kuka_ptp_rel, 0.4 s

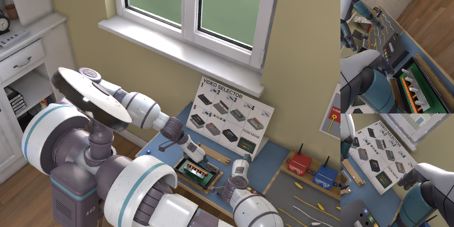R joints 51 75 -72 130 -10 -44 71, 572 -285 161, 45 -8 -89, 84 38 39, 119, tips 21 -14 152, 30 130 154, 6 130 155. L joints 84 38 -102 111 49 -34 -7, 565 -47 79, 32 0 -95, -1 100 -1, 81, tips 21 11 153, 21 -127 153, 9 -54 93. Torso joints 534. Base. Camera -398 -633 1549, 56 43 -71, 60 -80 -1

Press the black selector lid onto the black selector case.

R: PTP_REL {A1 -0.43, A2 0.41, A3 -0.17, A4 0.04, A5 0.08, A6 0.10, A7 -0.11}
L: GRIP(81.4)
